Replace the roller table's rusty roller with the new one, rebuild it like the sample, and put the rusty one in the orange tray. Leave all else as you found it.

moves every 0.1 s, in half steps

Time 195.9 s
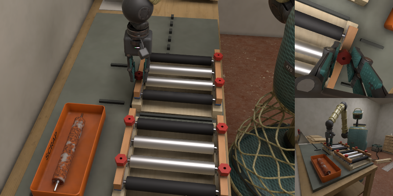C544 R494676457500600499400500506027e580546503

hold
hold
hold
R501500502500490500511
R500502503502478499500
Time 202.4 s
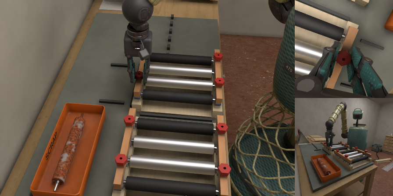C544 R494676457500600499400500505027e579546504

R500500500500500500500
hold
hold
hold
R500500500500500500500
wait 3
R501500502500490500511
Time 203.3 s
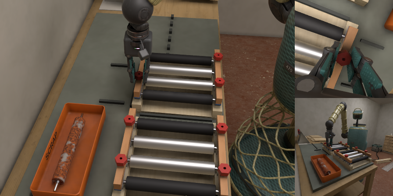C544 R494676457500600499400500506027e579546504

R502500503502480499500
R502500503502464499500
R502498499501448502500
R500498500501424502500e464502560
R500500500500402500500
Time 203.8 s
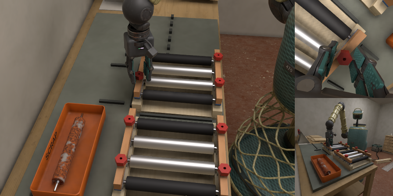C544 R495676457500600500407500463038e574546513

R498500501499392498500
R500500500500390500500
R502498499498390501500e445526581
R502498499500392500500
R498500501500392500500e444536574
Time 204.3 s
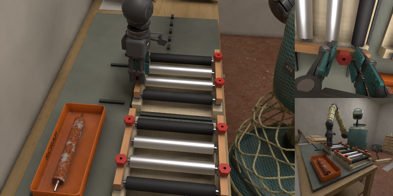C544 R495676457500600500485500401038e559552535

R500500497500392500500
R500500500500392500500e447544567
R500500500500390500500
R500500500500390500500
R500500497500392500500e455550551
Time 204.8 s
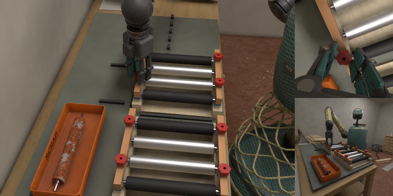C544 R494676457500600501578500437038e545564552

R500500497500392500500
R498500501500390500500
R500500500500390500500e462550539
R502500499500392500500
R500500500500392500500e467548533
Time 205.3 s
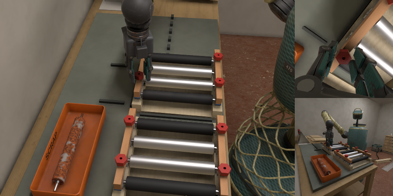C544 R494676457500600501594500535038e535577563

R502500499500390500500
R502500499500390500500e473546524
R500500500500392500500
R500500500500394500500e478542521
R500500500500396500500
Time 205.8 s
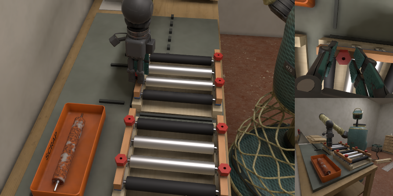C544 R494676457500600500518500598038e528589569

R500500497500404500500e480536514
R499500498500418500500
R500500500500444500500
R502500499500470500485
R502500499500492500500
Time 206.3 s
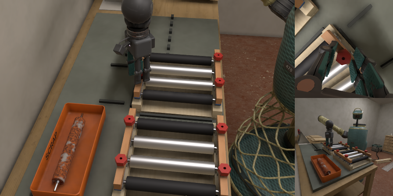C544 R494676457500600500455500589032e524596572

R500500500500508500500
R500500500500526500500e504494499
R500500500500544500500
R500500500500570500495e511478492
R502500499500592500500
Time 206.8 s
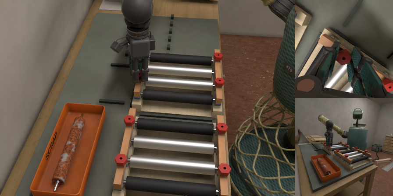C544 R494676457500600500487500599027e526593570

R502500499500604500500e518464485
R502500499500608500500
R502500499500608500500e522458479
R502500499500610500500
R502500499500610500500e528456473
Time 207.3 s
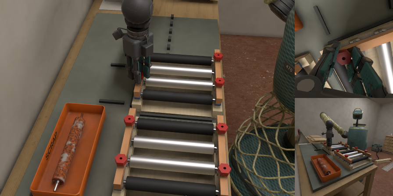C544 R494676457500600500578500563027e532581565

R500500497500610500500
R500500497500610500500
R500500497500610500500e533454464
R500500497500610500500
R500500497499610498500
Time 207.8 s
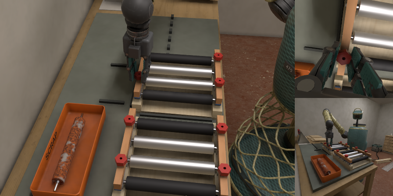C544 R494676457500600500594500465027e541569556

R500500497499610498500e540454452
R500500497502608499500
R500500497502608499500e546456443
R500500497500610500500
R500500497500610500500e551460434
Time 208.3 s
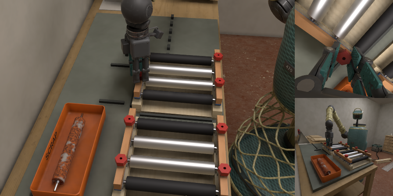C544 R494676457501600499517499401027e554556542

R500500497502608499500
R500500497502608499500e553468426
R500500497502610499500
R500500497503610500500e556476416
R500500497503608500500
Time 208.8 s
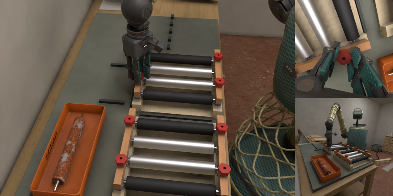C544 R494676457500600499423499436027e568548522

R502500499502608499500
R502500499502606499500
R502500499502572499500e536498440
R502500499503528500500
hold
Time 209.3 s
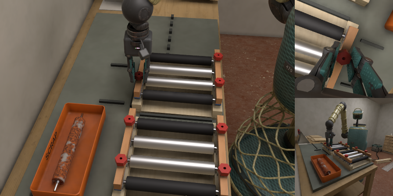C544 R494676457500600499400500505027e579546505

hold
R502500499500492500511
R502500499500480500500
R500500500500464500500
R500500500500448500500
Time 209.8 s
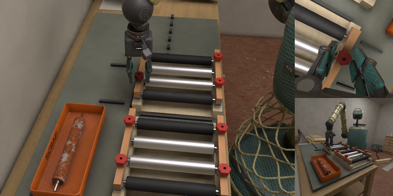C544 R494676457500600499401500490038e577546508

R500500500500424500500e459506563
R500500500500402500500
R498500501500392500500e444516584
R500498500500390500500
R502498499500390500500e443526579
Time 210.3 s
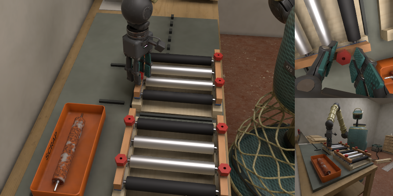C544 R494676457501600500446500416038e564550528

R500500500500390500500
R500502500498392501500e446538573
R500500500498392501500
R500500500500390500500e449544563
R500500500500390500500
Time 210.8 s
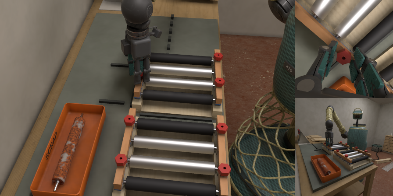C544 R494676457500600500546500411038e549560547

R500500500500392500500e452548553
R502500499500392500500
R502500499500390500500e458550544
R500500500501390502500
R500500500500392500500e465550537
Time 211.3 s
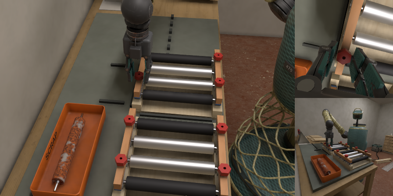C544 R494676457500600501600500494038e538573559

R502500499500390500500
R500502500500392500500e469550532
R500500500500390500500
R500500500500390500500
R500500500500392500500e475544523
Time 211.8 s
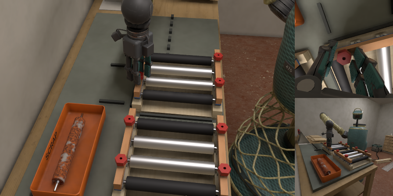C544 R494676457500600501555500584038e530585567

R502502499500394500500
R500502500500396500500e478540518
R502500499500404500500
R500500500500418500500
R500500500500444500500e491522509
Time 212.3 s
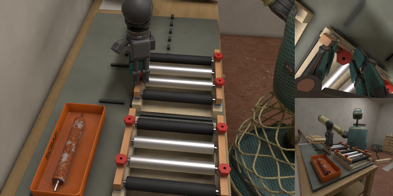C544 R494677457500600500467500594038e524595571

R502500499500470500485
R500500500500492500500
R500498500498510501500
R500498500500528500500
R500498500500544500500
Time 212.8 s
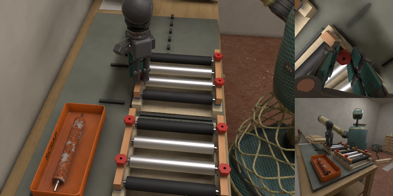C544 R494677457500600500463500593027e524596572

R502498499500568500495e510478493
R502498499500592500500
R502498499500604500500e518462485
R502498499500608500500
R502498499500610500500e524458478
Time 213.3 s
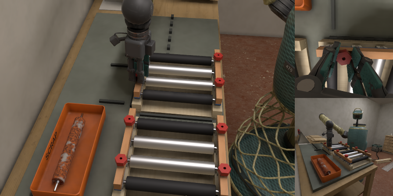C544 R494677457500600500545500589027e529587568

R502498499500610500500
R500498497500610500500e527458476
R500498497500610500500
R500498497499610498500
R500498497499608498500e531452468
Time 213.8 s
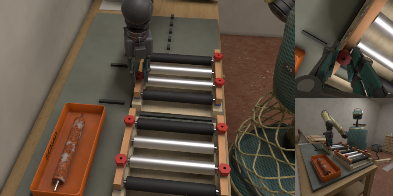C544 R494677457500600500600500505027e537575561

R500498497500608500500
R500498497500610500500e537454459
R500498497502610499500
R500498497500610500500
R500498497500610500500e547454445
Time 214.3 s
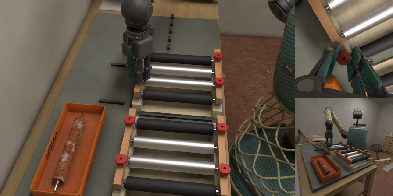C544 R494677457501600500555500417027e547562549

R500498497500610500500
R500498497500610500500
R500498497502608499500e550462433
R500498497502610499500
R500498497502610499500e555470425
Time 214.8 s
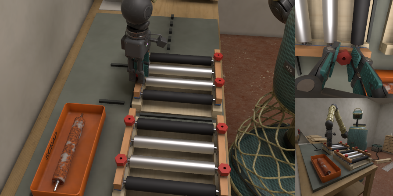C544 R494677457501600499456499410027e561551532

R500498497502608499500
R500498497502608499500
R500498497503610500500e556484414
R500498497503606500500
R500498497502572499500
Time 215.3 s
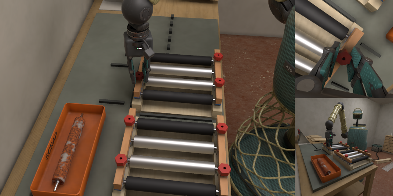C544 R494677457500600499400500492027e576546510

R502498499502528499500
hold
hold
hold
R502498499500492500511
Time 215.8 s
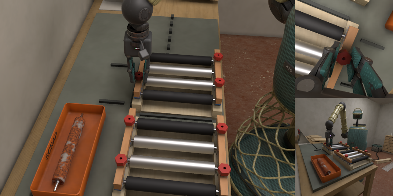C544 R494677457500600499400500504027e578546507

R502498499500482500500
R502498499500466500500
R502500499500448500500
R500502500500422500500e460508560
R500500500500400500500
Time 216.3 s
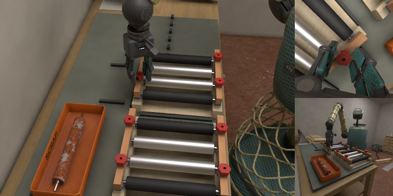C544 R494677457500600499411500454038e572547516

R498498501500392500500e444518584
R500498500500392500500
R502500499500392500500e445530578
R502500499500390500500
R500500500500390500500e445538571
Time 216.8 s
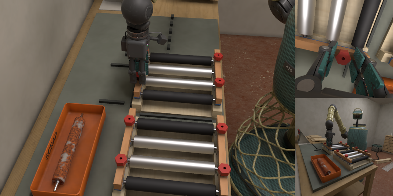C544 R494676457501600500495500400038e557554537

R500500500500390500500
R500500500500392500500e449544563
R500500500500392500500
R500500500500390500500
R502500499500390500500e457550550
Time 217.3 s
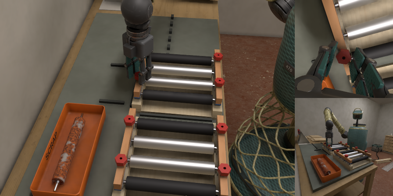C544 R494676457500600501584500445038e544566553

R502500499500390500500
R498500501500392500500
R500500500500392500500e465550537
R502500499500390500500
R500502500500390500500e469548529
